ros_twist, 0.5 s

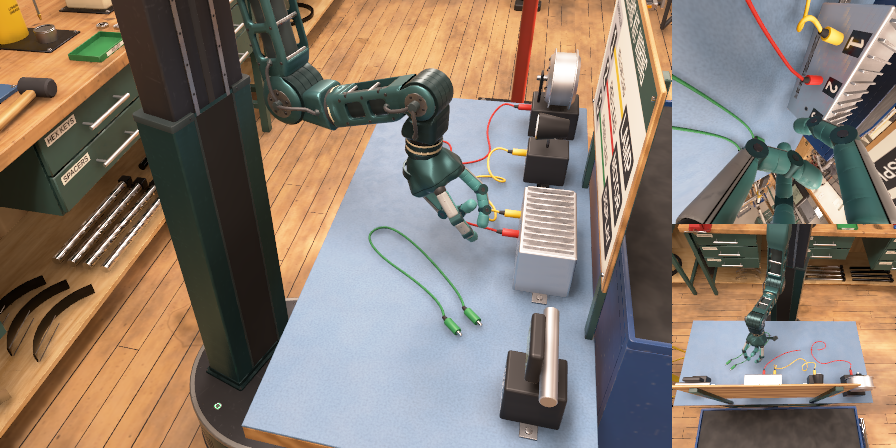R 490 -10 93, 63 -2 -78, 78 -3 63, 32, tips 0 29 106, 19 11 152, -19 11 152. Base. Camera 772 -784 779, -45 63 -64, 84 54 -6

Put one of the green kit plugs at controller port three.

twist: {linear: {x: 0.051, y: -0.121, z: -0.024}, angular: {x: 0.02, y: 0.11, z: -0.62}}
gripper: {position: 0.032}
thumb: {thumb_x: 0.000, thumb_y: 0.000, thumb_z: 0.000}
index: {index_x: 0.000, index_y: 0.000, index_z: 0.000}
middle: {middle_x: 0.000, middle_y: 0.000, middle_z: 0.000}
cmd_vel: {linear: {x: 0.000, y: 0.000}, angular: {z: 0.000}}
